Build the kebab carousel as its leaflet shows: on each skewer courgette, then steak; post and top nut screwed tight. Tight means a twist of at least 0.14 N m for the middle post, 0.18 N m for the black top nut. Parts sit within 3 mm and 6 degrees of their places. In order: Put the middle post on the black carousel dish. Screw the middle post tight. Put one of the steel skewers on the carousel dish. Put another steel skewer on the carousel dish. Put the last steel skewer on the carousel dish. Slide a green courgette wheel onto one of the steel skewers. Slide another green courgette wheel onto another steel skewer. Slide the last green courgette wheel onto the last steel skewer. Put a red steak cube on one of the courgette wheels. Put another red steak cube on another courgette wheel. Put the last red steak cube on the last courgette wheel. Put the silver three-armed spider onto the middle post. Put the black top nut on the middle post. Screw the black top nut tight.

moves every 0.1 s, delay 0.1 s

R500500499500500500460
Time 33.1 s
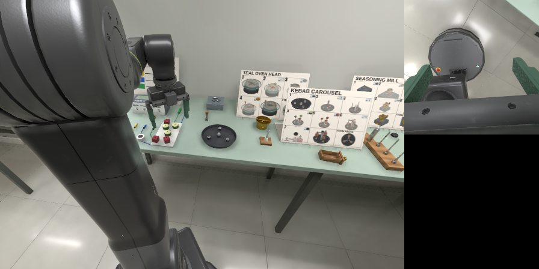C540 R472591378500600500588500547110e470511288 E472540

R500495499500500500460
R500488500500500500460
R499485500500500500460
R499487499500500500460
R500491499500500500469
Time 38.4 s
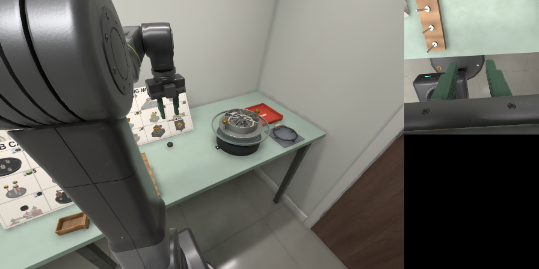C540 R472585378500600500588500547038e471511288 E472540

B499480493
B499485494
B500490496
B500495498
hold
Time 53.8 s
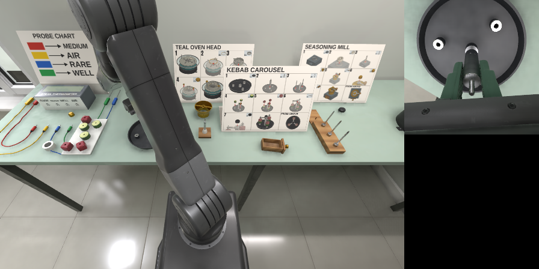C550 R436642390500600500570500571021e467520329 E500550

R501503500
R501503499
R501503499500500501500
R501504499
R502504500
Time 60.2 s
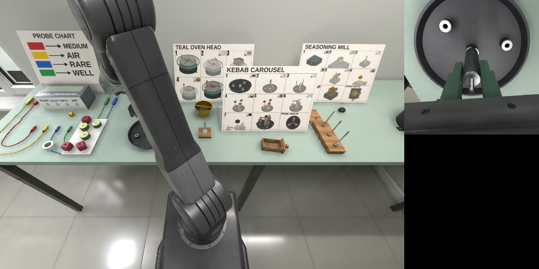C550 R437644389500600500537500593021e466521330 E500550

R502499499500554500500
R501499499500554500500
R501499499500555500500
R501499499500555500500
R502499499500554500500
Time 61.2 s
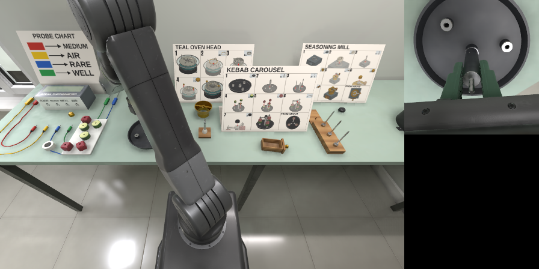C550 R437644390500600500565500424021e466521330 E500550

R501499499500555500500
R501500499500554500500
R501500499500554500500
R501500499500554500500
R501500499500551500515
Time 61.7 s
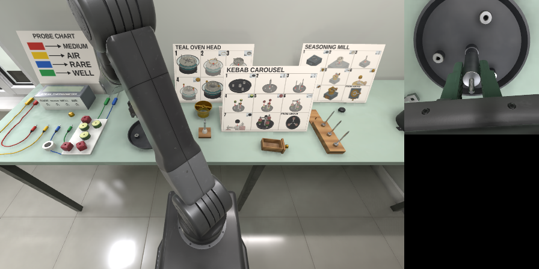C550 R437645390500600500468500405021e466521330 E500550

R501500499500532500509
hold
hold
R501499500
hold
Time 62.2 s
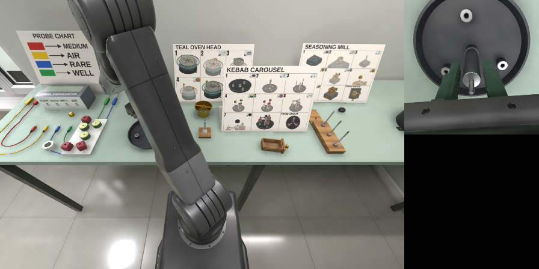C550 R437645390500600500443500418030e466521330 E500550

hold
R501499499
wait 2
R501499499500478500500
R501499499500455500500
R501499499500446500500
R501500500500446500500
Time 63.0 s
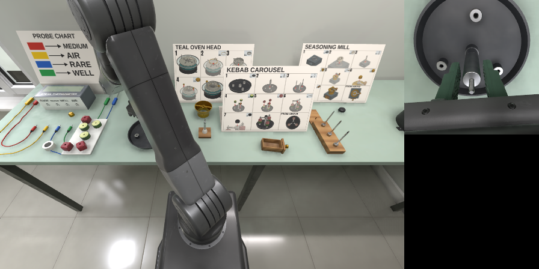C550 R437644389500600500483500401030e466521330 E500550

R501500500500446501500
R501499499500446501500
R501499499500446500500
R501499499500445500500
R501499499500445500500
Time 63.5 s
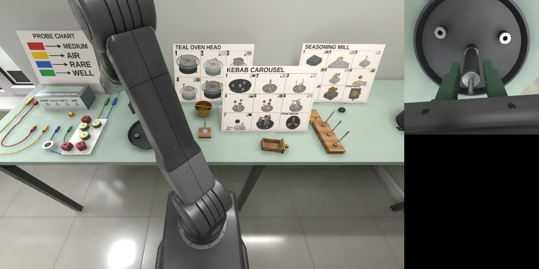C550 R437645390500600500576500435030e466521330 E500550

R501499499500446500500
R501500499500446500500
R501500500500446500500
R501499500500446500500
R501499499500446500500
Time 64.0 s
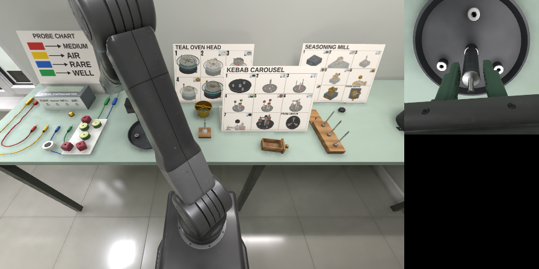C550 R437645390500600499595500531030e466521330 E500550

R501499499500446500500
R501499499500446500500
R501499499500445500500
R501500499500445501500
R501500499500446501500
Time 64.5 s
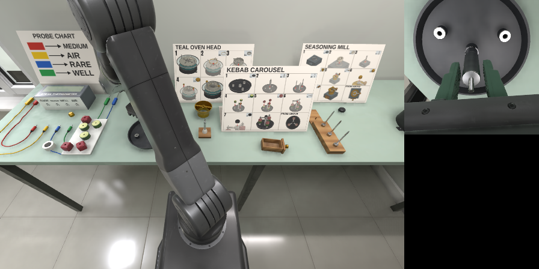C550 R437645389501600499522501598030e466521330 E500550

R501499500501446500500
R501499500501446500500
R501499499500446500500
R501499499500446500500
R500499499500446500500
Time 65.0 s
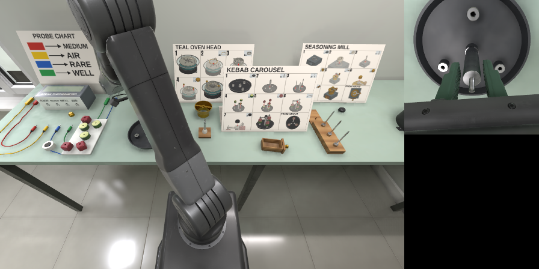C550 R437645390501600500428501569030e466521330 E500550

R501500499500446500500
R501500500500446500500
R501499500500446501500
R501499499500449501500
R501499499500468500500
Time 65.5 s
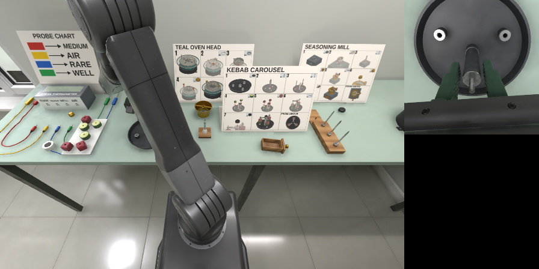C550 R437645390500600500403500475030e466521330 E500550

hold
hold
hold
R501499499500500500470
hold
hold
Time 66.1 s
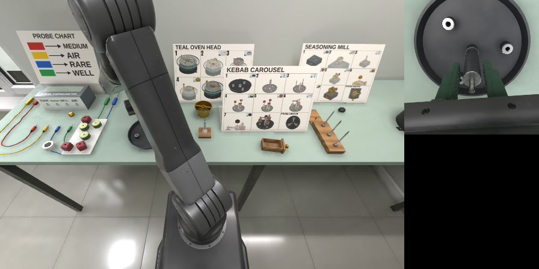C550 R437644390501600500410501457030e466521330 E500550

hold
hold
hold
R501500500501512500500
R501500500501534500500
R501500500500549500500
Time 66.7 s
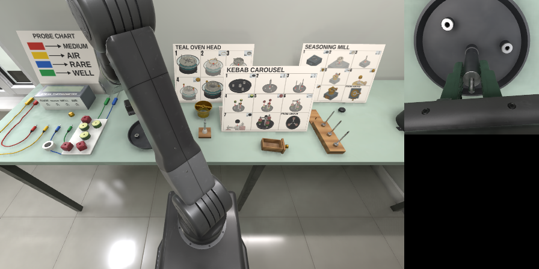C550 R437644390501600500404501471021e466521330 E500550

R501500500501554500500
R501500499501554500500
R501500499500554500500
R502500499500554500500
R502500499500554500500
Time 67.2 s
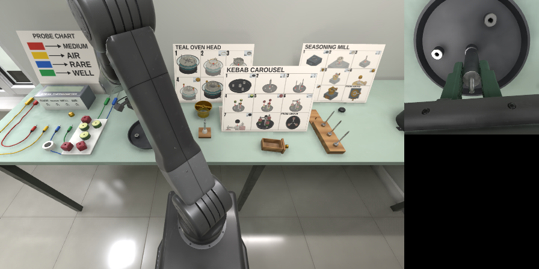C550 R437645389500600500424500566021e466521330 E500550

R502500499500555500500
R502500499500555500500
R502500499500554500500
R502500499500554500500
R502500499500554500500
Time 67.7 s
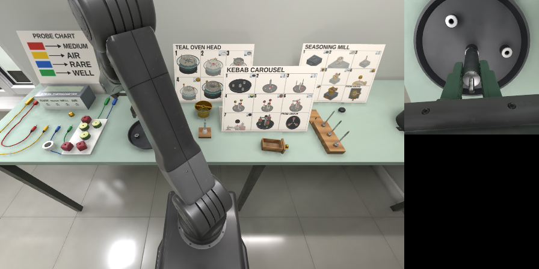C550 R437645389500600500517500599021e466521330 E500550

R502500499500554500500
R501500499499555500500
R501500499499555500500
R501500499499554500500
R501500499499554500500
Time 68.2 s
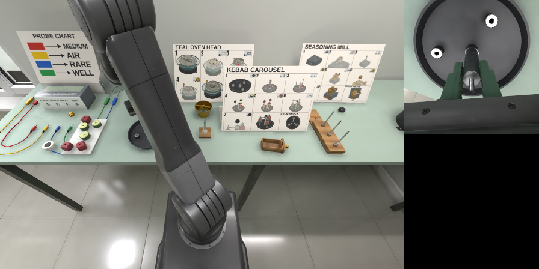C550 R437645390500600500593500536021e466521330 E500550

R501500499499554500500
R501500499499554500500
R501500499500554500500
R501500499500555500500
R501500499500555501500
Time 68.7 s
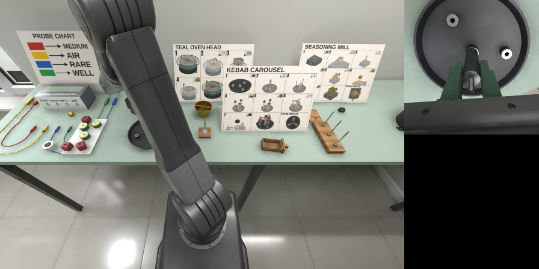C550 R437645390500600500579500439021e466521330 E500550

R501500499500554501500
R501500499500554501500
R501500499500554500500
R501500499500554500500
R501500499500554501500
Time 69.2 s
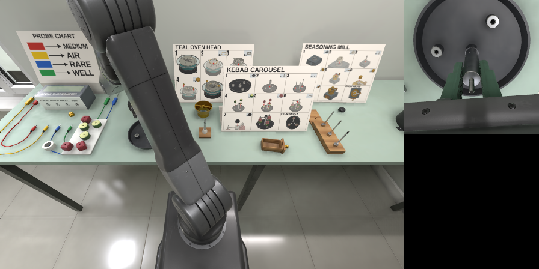C550 R437645390500600500488500401021e466521330 E500550

R501500499500542500500
R501500499500521500500
hold
hold
R501500499500499500515
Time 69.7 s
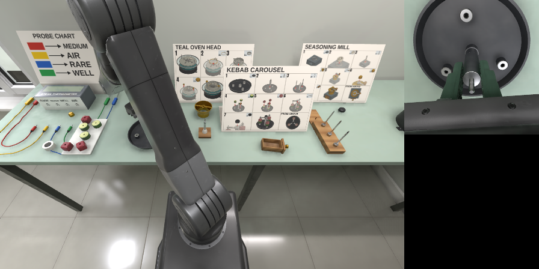C550 R437645389500600500443500418021e466521330 E500550

R501500499500496500509
R501500499499477500500
R501500499499457500500
R501500499500447500500
R501499500500446501500
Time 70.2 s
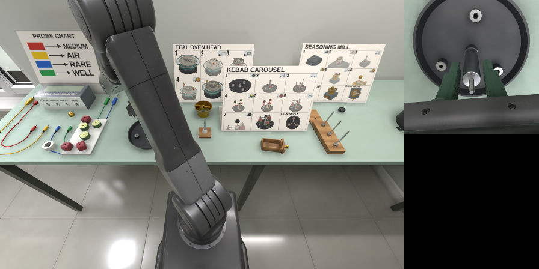C550 R437645389501600500483500401030e466521330 E500550

R501499500500446501500
R501499500500446500500
R501499499500446500500
R501500499500445500500
R501500499500445500500
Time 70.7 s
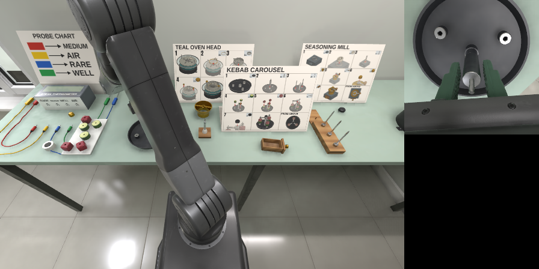C550 R437645390500600500576500435030e466521330 E500550

R501499499500446500500
R501499499500446500500
R501499499500446500500
R501499500500446500500
R501499500500446500500
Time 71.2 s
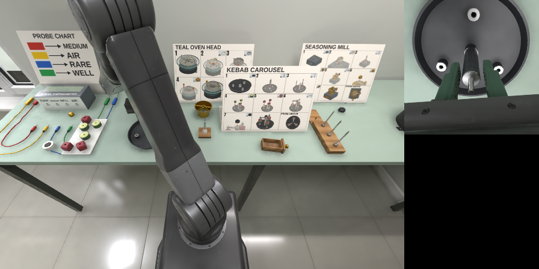C550 R437645389500600500595500531030e466521330 E500550

R501500499500446500500
R501500499500446500500
R501499499500446500500
R501499499500445500500
R501499499500445501500
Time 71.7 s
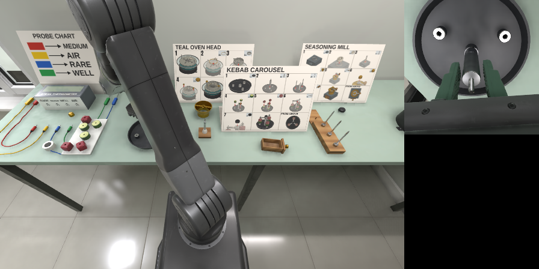C550 R437645389500600500522500597030e466521330 E500550

R501499500500446501500
R501499500501446500500
R501500499501446500500
R500500499500446500500
R501499499500446500500
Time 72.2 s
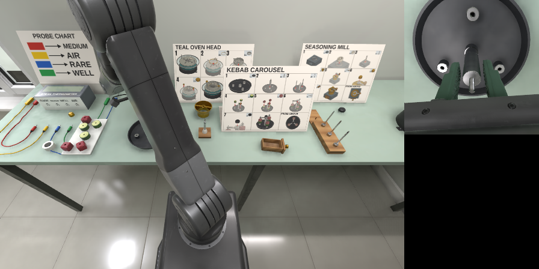C550 R437645389500600500428500569030e466521330 E500550

R501499499500446500500
R501499499500446500500
R501499500500446500500
R501499500500449500500
R501500499500468501500
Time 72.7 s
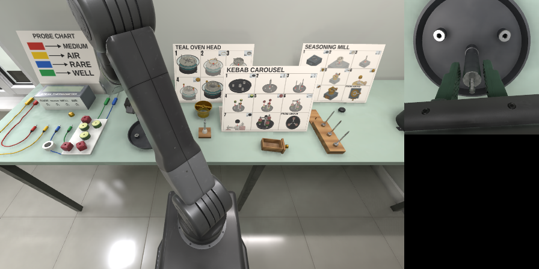C550 R437645390500600500403500475030e466521330 E500550

hold
R501499499500499500500
hold
R501499500500500500470
hold
